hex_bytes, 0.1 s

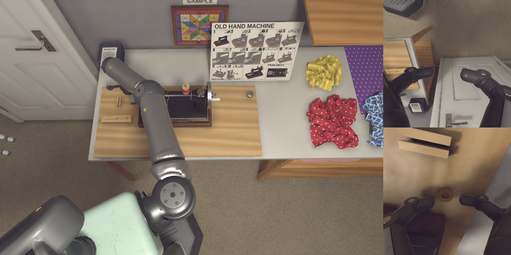R -311 1179 603, 0 100 0, -27 0 96, 35, tips 0 -27 129, 23 103 129, 0 25 130, -23 102 130. L -713 832 245, 0 100 -1, -99 0 12, 38, tips 0 29 129, 23 -102 129, 0 -27 131, -23 -103 129. Base. Camera 1199, -1 94 34, 100 1 0

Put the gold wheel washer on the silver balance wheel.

8047FC817800800800B94800800800800800800800800800800800800800800800800800800B3A800800800800800800800800800800800800800800800
